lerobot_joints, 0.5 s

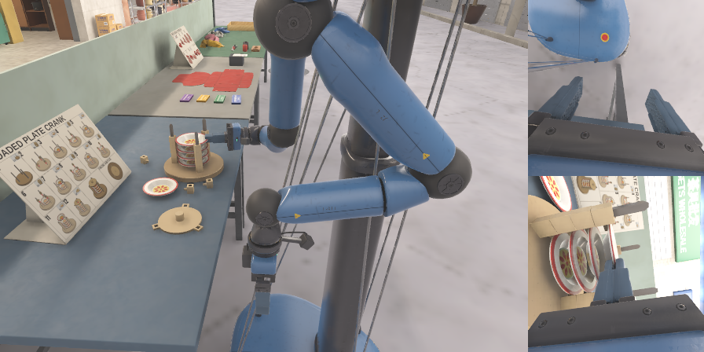R joints 77 -4 76 90 -91 -18, 366 -454 124, 97 25 1, -1 -1 100, 3. L joints 1 -54 134 0 -80 -1, 115 216 62, 0 0 -100, 0 100 0, 94. Torso joints 717. Base. Camera 90 778 681, 4 -86 -50, -100 -6 1
{"right_j1.pos": 76.6, "right_j2.pos": -4.1, "right_j3.pos": 75.9, "right_j4.pos": 90.2, "right_j5.pos": -90.9, "right_j6.pos": -17.9, "right_grip.pos": 3, "left_j1.pos": 0.6, "left_j2.pos": -54.0, "left_j3.pos": 133.9, "left_j4.pos": 0.0, "left_j5.pos": -79.9, "left_j6.pos": -0.6, "left_grip.pos": 100, "t1.pos": 716.9, "forward.pos": 0.0, "left.pos": 0.0, "turn_left.pos": 0.0}

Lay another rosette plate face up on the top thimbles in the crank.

{"right_j1.pos": 76.7, "right_j2.pos": -4.1, "right_j3.pos": 75.7, "right_j4.pos": 90.4, "right_j5.pos": -91.1, "right_j6.pos": -18.5, "right_grip.pos": 18, "left_j1.pos": 0.6, "left_j2.pos": -54.0, "left_j3.pos": 133.9, "left_j4.pos": 0.0, "left_j5.pos": -79.9, "left_j6.pos": -0.6, "left_grip.pos": 100, "t1.pos": 717.0, "forward.pos": -0.1, "left.pos": -0.2, "turn_left.pos": 0.0}
